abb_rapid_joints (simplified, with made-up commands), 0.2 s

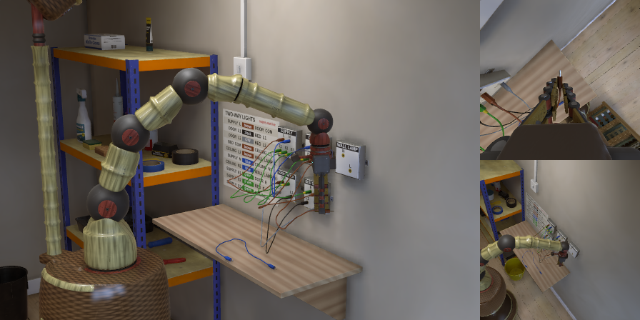R joints 46 20 23 70 -1 65 13, 496 -487 214, 2 -4 -100, -86 -51 0, 10. Torso joints 194. Base. Camera -1266 -1382 854, 80 55 -24, 57 -82 0
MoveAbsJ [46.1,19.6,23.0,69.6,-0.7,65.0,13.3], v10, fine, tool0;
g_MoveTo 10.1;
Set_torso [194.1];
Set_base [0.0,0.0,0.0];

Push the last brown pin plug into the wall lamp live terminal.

MoveAbsJ [46.4,19.3,19.4,66.5,0.0,71.9,-1.5], v300, fine, tool0;
g_MoveTo 0.0;
